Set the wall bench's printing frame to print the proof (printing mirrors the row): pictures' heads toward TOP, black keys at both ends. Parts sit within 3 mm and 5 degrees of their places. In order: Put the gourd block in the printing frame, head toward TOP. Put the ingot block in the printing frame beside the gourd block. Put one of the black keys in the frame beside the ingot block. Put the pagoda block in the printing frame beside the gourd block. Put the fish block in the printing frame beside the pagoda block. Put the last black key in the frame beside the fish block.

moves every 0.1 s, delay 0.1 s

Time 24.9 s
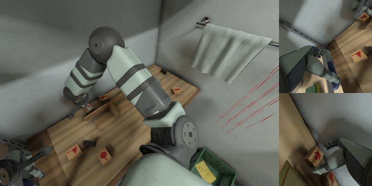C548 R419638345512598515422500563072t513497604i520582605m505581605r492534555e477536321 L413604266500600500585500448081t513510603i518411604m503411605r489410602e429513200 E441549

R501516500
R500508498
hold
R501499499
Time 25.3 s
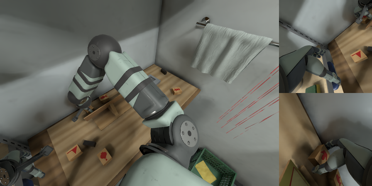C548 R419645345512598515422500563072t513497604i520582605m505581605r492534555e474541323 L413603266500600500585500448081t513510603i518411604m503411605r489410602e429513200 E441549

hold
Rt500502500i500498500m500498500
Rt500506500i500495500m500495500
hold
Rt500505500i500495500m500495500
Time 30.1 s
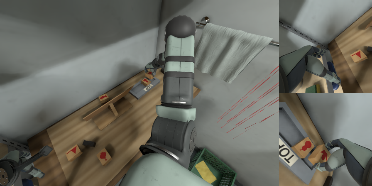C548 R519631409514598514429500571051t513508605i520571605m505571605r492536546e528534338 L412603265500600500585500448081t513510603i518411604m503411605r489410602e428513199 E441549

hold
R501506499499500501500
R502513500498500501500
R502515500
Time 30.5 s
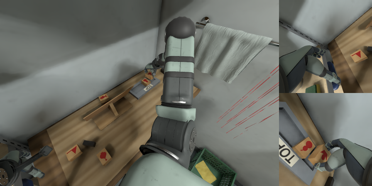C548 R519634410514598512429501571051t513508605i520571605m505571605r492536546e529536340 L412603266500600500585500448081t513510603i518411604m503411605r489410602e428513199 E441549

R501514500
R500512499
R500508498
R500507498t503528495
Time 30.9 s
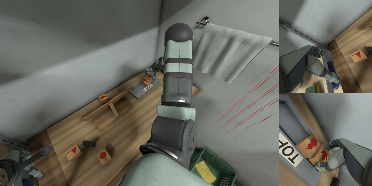C548 R519640410514598512429501571051t513508605i520571605m505571605r492536546e529540342 L412603265500600500585500448081t513510603i518411604m503411605r489410602e428513199 E441549

R500506498
R500506498
R499505498
R499502498500501501500
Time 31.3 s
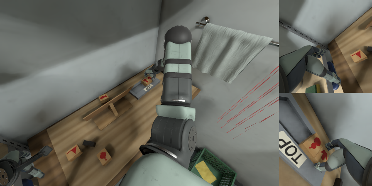C548 R519643410514598512429501571051t514508605i520571605m505571605r492536546e529542343 L412603265500600500585500448081t513510603i518411604m503411605r489410602e428513199 E441549

hold
R500501498500500500500
hold
Rt502521497i499489499m500490498
Rt501507500i500496500m500496500
Rt500499500i500501500m500501500
hold
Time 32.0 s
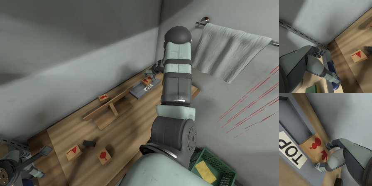C548 R519643410513598512430501571053t513506605i520572605m505571605r492536546e529542343 L412603266500600500585500448081t513510603i518411604m503411605r489410602e428513199 E441549

Ri500501500m500501500
Rt501500500i500501500m500501500
Rt500498500i500503500m500503500
Rt500493500i500507500m500507500r500499503
Rt500490500i500509500m500509500r500498505
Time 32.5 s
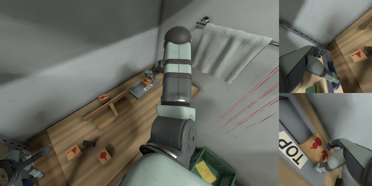C548 R519644409513598512430501571056t513505605i520574605m505574605r492536546e529542343 L412603265500600500585500448081t513510603i518411604m503411605r489410602e428513199 E441549

Rt500493500m500506500r500498506
Ri500502500r500499505
Rr500500504
R500497499
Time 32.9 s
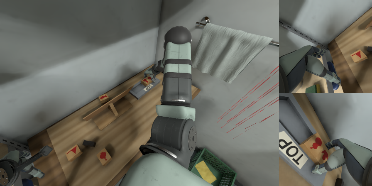C548 R519644409513598512430501571073t513496605i520582605m505582605r492534553e529542343 L412603265500600500585500448081t513510603i518411604m503411605r489410602e428513199 E441549

R500491499
R502483499r500500501
R506471502501501499500
R512463508502503498500
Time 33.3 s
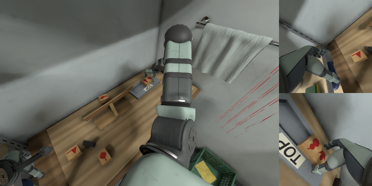C548 R519640409513598512430501571073t513496605i520582606m505582605r492534555e529540342 L412603265500600500585500448081t513510603i518411604m503411605r489410602e428513199 E441549

R524473520504505497500
R535489531505507495500
R541499536505509494500
R541501537506509494500
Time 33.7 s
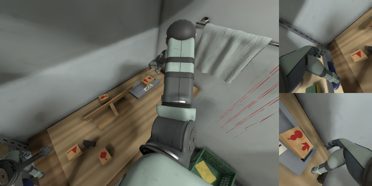C548 R529629419519597516435500576073t513496605i520582606m505582605r492534555e530538341 L412603266500600500585500448081t513510603i518411604m503411605r489410602e428513200 E441549

R538501534506509494500
R533500529505508494500
R524500520503505495500
R515500511502503497500
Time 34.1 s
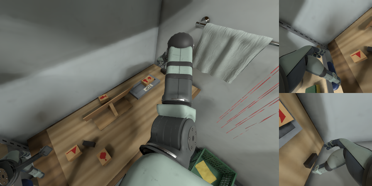C548 R547630435531593520446500584073t513496605i520582606m505582605r492534555e535551346 L412603265500600500585500448081t513510603i518411604m503411605r489410602e428513199 E441549

R507499504502502499500
hold
hold
hold
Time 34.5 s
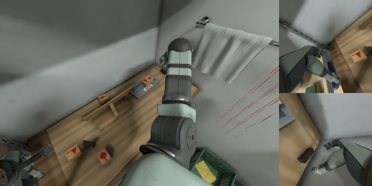C548 R550631437533592520448500585073t513496605i520582606m505582605r492534555e535552346 L412603265500600500585500448081t513510603i518411604m503411605r489410602e428513199 E441549

R501506498
R501515498
R501523498499501500500
R501527499
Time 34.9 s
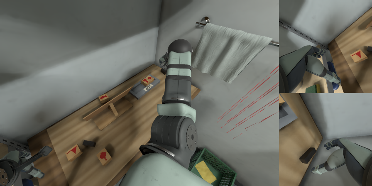C548 R550635437533592520448500586073t513496605i520582606m505582605r492534555e536556348 L412603265500600500585500448081t513510603i518411604m503411605r489410602e428513199 E441549

R501523499
R501516498
R500507497
hold
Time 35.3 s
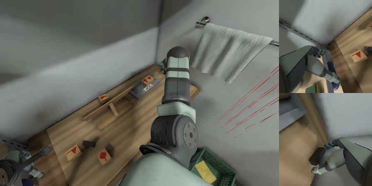C548 R551644437534592519449501586073t513496605i520582606m505582605r492534555e536562348 L412603265500600500585500448081t513510603i518411604m503411605r489410602e428513199 E441549

R500499498
hold
Rt500501500i500499500m500498500
Rt500505500i500496500m500495500
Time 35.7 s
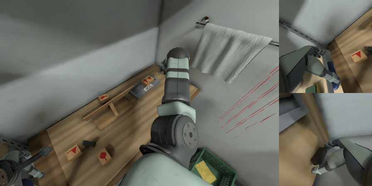C548 R551645437534592519449501586073t513496605i520582606m505582605r492534555e536562349 L412603265500600500585500448081t513510603i518411604m503411605r489410602e428513199 E441549

R500498498
Rt499504500i500496500m500495500
Rt499504500i500496500m500495500
Rt500504500i500496500m500495500
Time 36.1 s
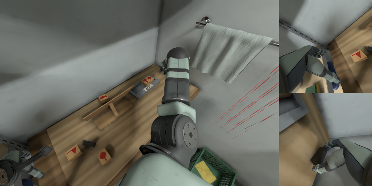C548 R551645437534592519449501586063t513501605i520578606m505577605r492534555e536562349 L412603265500600500585500448081t513510603i518411604m503411605r489410602e428513199 E441549

Rt500504500i500496500m500495500
Rt500504500i500496500m500495500
Rt500504500i500496500m500495500
Rt500499500i500496500m500501500
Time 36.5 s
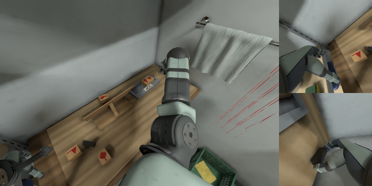C548 R551645437534592519449501586054t513505605i520572606m505571605r492534555e536562349 L412603265500600500585500448081t513510603i518411604m503411605r489410602e428513199 E441549

Ri500500499m500501500
Rt500510500i500497500m500495499r500500499
Rt501521498i499493500m500490498r500500497
Rt502528496i499488499m500486497
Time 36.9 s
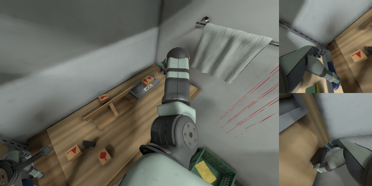C548 R551645437534592519449501586052t513506605i520571605m505570605r492534554e536562349 L412603265500600500585500448081t513510603i518411604m503411605r489410602e428513199 E441549

R500497498
R500490498t501527495i499486498m499484496r500500498
R499480497m499485497r500500498
R493466492500498500500r500500498
